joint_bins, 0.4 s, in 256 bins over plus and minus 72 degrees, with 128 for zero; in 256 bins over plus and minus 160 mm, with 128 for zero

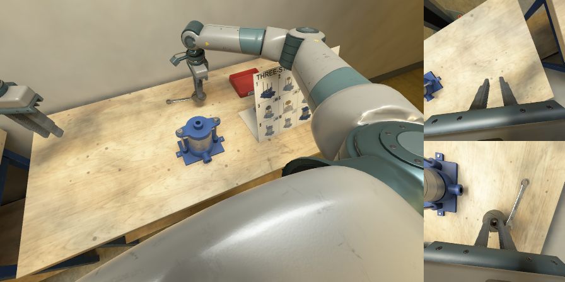R joints 72 38 -81 85 -103 87 142, 672 -257 101, -1 0 -100, 99 -10 -1, 22. L joints 93 47 -94 104 91 -88 -148, 603 268 237, 0 0 -100, 42 91 0, 30. Torso joints 839. Base. Head -28 60. Camera 117 -31 687, 44 -24 -87, -47 -88 0

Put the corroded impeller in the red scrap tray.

128 140 128 116 132 123 105 0 128 128 128 128 128 128 128 59 128 128 128 128 128 128
